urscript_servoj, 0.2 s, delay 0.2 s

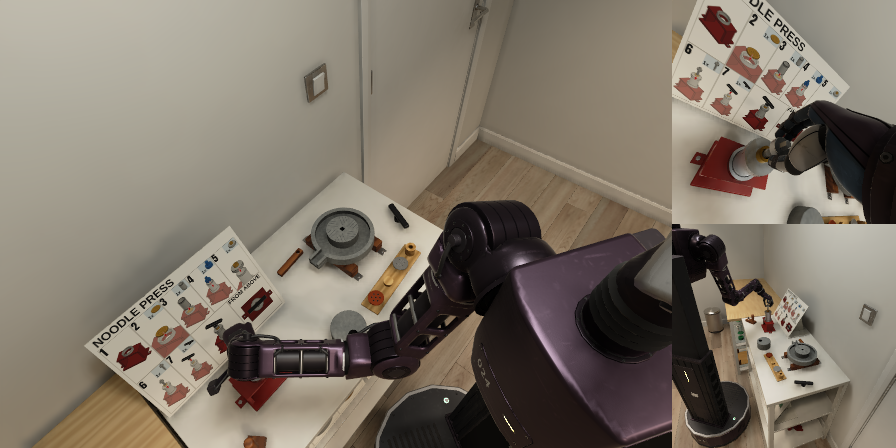R joints 19 -4 14 83 -39 -80 59, 494 -292 216, 0 0 -100, 31 -95 0, 23, tips 12 20 105, 20 55 105, 5 56 105, -9 36 47, -18 35 42. Torso joints 929. Base. Camera 315 74 1097, -11 -59 -80, -96 27 -7
servoj([0.3257, -0.0649, 0.2358, 1.4461, -0.6838, -1.4047, 1.0246])
rq_move(183)
set_thumb([0.012, 0.020, 0.105])
set_index([0.020, 0.055, 0.105])
set_middle([0.005, 0.056, 0.105])
set_ring([-0.009, 0.036, 0.047])
set_little([-0.018, 0.035, 0.042])
set_torso([0.929])
set_base([0.000, 0.000, 0.0000])

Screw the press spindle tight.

servoj([0.1562, 0.2032, 0.0909, 1.6149, -0.0935, -1.2118, 0.4757])
rq_move(149)
set_thumb([0.013, 0.016, 0.105])
set_index([0.020, 0.062, 0.105])
set_middle([0.005, 0.062, 0.105])
set_ring([-0.009, 0.035, 0.053])
set_little([-0.018, 0.033, 0.047])
set_base([0.000, 0.000, 0.0005])
